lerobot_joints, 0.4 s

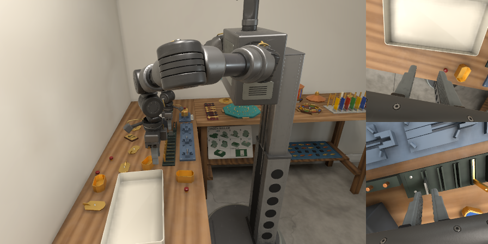R joints 73 40 -113 99 -58 -18 146, 443 -301 79, 0 0 -100, -1 100 0, 18. L joints 107 50 -121 121 -69 1 -22, 441 340 284, 1 0 -100, 0 -100 0, 40. Torso joints 902. Base. Camera 318 1044 762, 3 -90 -43, -100 -1 -4
{"right_j1.pos": 73.4, "right_j2.pos": 40.4, "right_j3.pos": -113.2, "right_j4.pos": 99.4, "right_j5.pos": -57.9, "right_j6.pos": -17.6, "right_j7.pos": 146.0, "right_grip.pos": 16, "left_j1.pos": 107.2, "left_j2.pos": 49.5, "left_j3.pos": -120.5, "left_j4.pos": 120.9, "left_j5.pos": -69.4, "left_j6.pos": 0.5, "left_j7.pos": -21.6, "left_grip.pos": 36, "t1.pos": 901.7, "forward.pos": 0.0, "left.pos": 0.0, "turn_left.pos": 0.0}

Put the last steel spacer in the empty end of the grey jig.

{"right_j1.pos": 72.8, "right_j2.pos": 39.9, "right_j3.pos": -113.3, "right_j4.pos": 98.5, "right_j5.pos": -57.7, "right_j6.pos": -17.9, "right_j7.pos": 145.8, "right_grip.pos": 16, "left_j1.pos": 107.2, "left_j2.pos": 49.5, "left_j3.pos": -120.5, "left_j4.pos": 120.9, "left_j5.pos": -69.4, "left_j6.pos": 0.5, "left_j7.pos": -21.6, "left_grip.pos": 36, "t1.pos": 901.8, "forward.pos": 0.0, "left.pos": 0.0, "turn_left.pos": 0.0}
